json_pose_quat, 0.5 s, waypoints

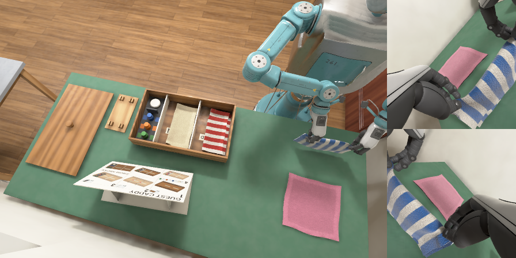R 464 -45 151, 3 0 -100, 98 22 3, 0, tips 16 43 122, 20 58 125, 4 58 125. L 457 138 150, 2 0 -100, -99 13 -2, 0, tips 18 -41 123, 24 -57 125, 4 -55 124. Base. Camera 923 -399 1063, -34 -15 -93, -31 95 -4
{"right": {"position": [0.464, -0.045, 0.151], "rotation": [0.009, 0.626, 0.779, 0.010], "gripper": 0.000, "thumb": [0.016, 0.043, 0.122], "index": [0.020, 0.058, 0.125], "middle": [0.004, 0.058, 0.125]}, "left": {"position": [0.457, 0.138, 0.150], "rotation": [0.009, -0.658, 0.753, -0.009], "gripper": 0.000, "thumb": [0.018, -0.041, 0.123], "index": [0.024, -0.057, 0.125], "middle": [0.004, -0.055, 0.124]}, "base": [0.000, 0.000, 0.000]}

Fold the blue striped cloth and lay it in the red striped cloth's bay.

{"right": {"position": [0.464, -0.045, 0.150], "rotation": [0.007, 0.628, 0.778, 0.012], "thumb": [0.018, 0.064, 0.112], "index": [0.020, 0.040, 0.117], "middle": [0.005, 0.049, 0.121]}, "left": {"position": [0.457, 0.139, 0.149], "rotation": [0.010, -0.659, 0.752, -0.010], "thumb": [0.018, -0.065, 0.111], "index": [0.020, -0.039, 0.117], "middle": [0.004, -0.048, 0.120]}}
